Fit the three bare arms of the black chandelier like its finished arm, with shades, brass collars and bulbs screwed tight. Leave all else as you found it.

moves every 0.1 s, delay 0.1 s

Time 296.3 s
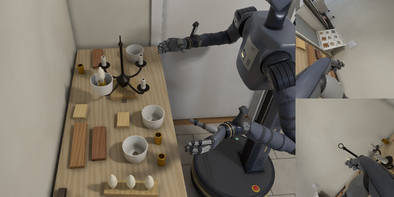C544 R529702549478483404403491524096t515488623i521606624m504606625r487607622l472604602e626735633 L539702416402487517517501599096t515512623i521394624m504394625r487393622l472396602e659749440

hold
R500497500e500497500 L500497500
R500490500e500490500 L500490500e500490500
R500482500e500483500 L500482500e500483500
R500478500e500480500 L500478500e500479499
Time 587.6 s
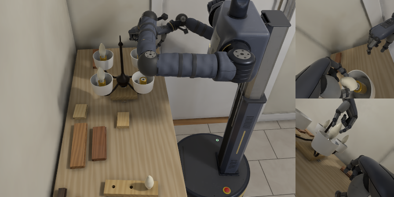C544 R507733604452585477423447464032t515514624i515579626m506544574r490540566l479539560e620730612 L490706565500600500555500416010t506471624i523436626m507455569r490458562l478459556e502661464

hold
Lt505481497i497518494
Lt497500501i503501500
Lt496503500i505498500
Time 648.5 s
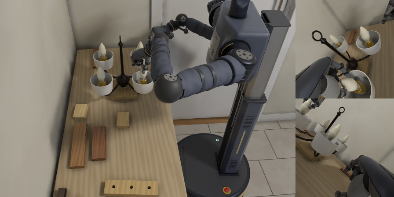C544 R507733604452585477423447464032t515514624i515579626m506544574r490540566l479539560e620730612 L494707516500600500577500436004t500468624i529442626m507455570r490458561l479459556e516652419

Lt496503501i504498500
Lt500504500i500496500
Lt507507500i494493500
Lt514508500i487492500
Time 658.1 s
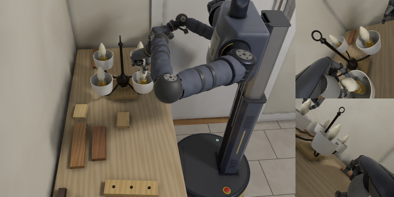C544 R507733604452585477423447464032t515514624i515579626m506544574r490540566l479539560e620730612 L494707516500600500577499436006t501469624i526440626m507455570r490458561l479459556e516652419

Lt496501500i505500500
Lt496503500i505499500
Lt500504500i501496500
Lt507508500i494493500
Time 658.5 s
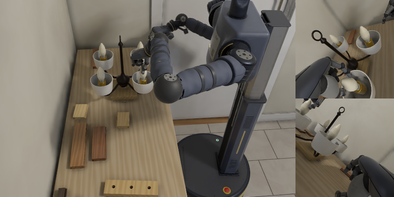C544 R507733604452585477423447464032t515514624i515579626m506544574r490540566l479539560e620730612 L494707516500600500577499436007t497470624i532440626m507455570r490458561l479459556e516652419

Lt514509500i487492500
Lt515507500i485494500
Lt511501500i490500500
Lt506491498i496509498
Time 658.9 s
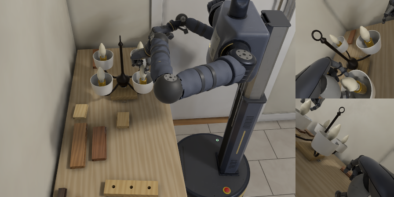C544 R507733604452585477423447464032t515514624i515579626m506544574r490540566l479539560e620730612 L494707516500600500577499436020t512478624i518431626m507455570r490458561l479459556e516652419

Lt502483497i500516496
Lt502482496i502517495
Lt498483496i503517495
Lt497483496
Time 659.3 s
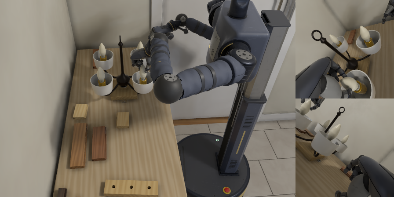C544 R507733604452585477423447464032t515514624i515579626m506544574r490540566l479539560e620730612 L494707516500600500577499436014t514474624i516436625m507455570r490458561l479459556e516652419

Li504517495
Lt498482496i503518495
Lt499481496i503518494
Lt501480497i502518495
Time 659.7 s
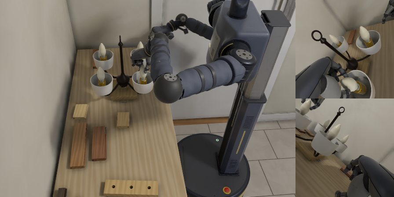C544 R507733604452585477423447464032t515514624i515579626m506544574r490540566l479539560e620730612 L494707516500600500577500436012t507473624i521437626m507455570r490458561l479459556e516652419

Lt502480497i501518494
Lt503480497i498518494
Li496517494
Lt496500500i503501500
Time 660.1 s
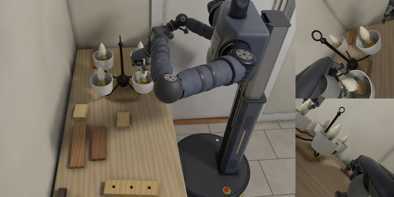C544 R507733604452585477423447464032t515514624i515579626m506544574r490540566l479539560e620730612 L494707516500600500577500436005t501468624i528441626m507455570r490458561l479459556e516652419

Lt495503500i505498500
L499501499t498504500i503496500
Lt504507500i497493500
Lt511509500i489492500
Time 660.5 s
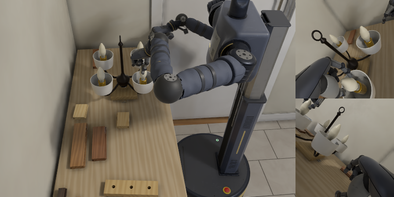C544 R506733604452585477423447464032t515514624i515579626m506544574r490540566l479539560e620730612 L494707516500600500577499436008t497470624i532439626m507455570r490458561l479459556e516652419

Lt515508500i485493500
Lt513504500i488497500
Lt508495499i494505499
Lt504486498i499514497
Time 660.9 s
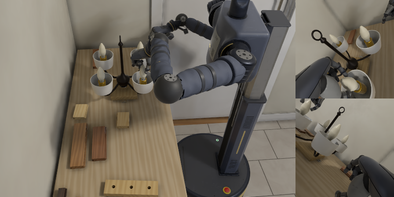C544 R507733604452585477423447464032t515514624i515579626m506544574r490540566l479539560e620730612 L494707516500600500577499436020t513478624i516431626m507455570r490458561l479459556e516652419

Lt502482497i501518496
Lt498484496i502517495
Lt497484496i503517495
Lt497483496i504517495
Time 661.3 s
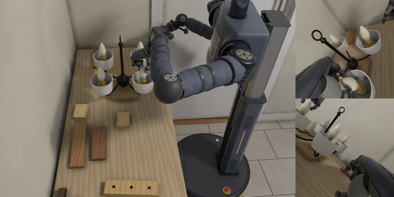C544 R507733604452585477423447464032t515514624i515579626m506544574r490540566l479539560e620730612 L494707516500600500577500436014t513474624i515435626m507455570r490458561l479459556e516652419

Lt498482496i505518495
Lt499481496
Lt500481496i503518494
Lt501480497i501519494
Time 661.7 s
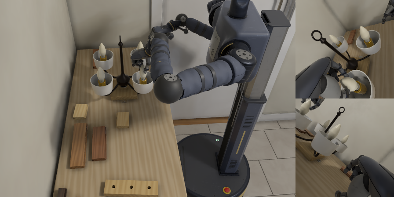C544 R507733604452585477423447464032t515514624i515579626m506544574r490540566l479539560e620730612 L494707516500600500577500436011t506472624i522437626m507455570r490458561l479459556e516652419

Li500519494
Lt504481497i497518494
Lt497499500i503502500
Lt496503501i504499500
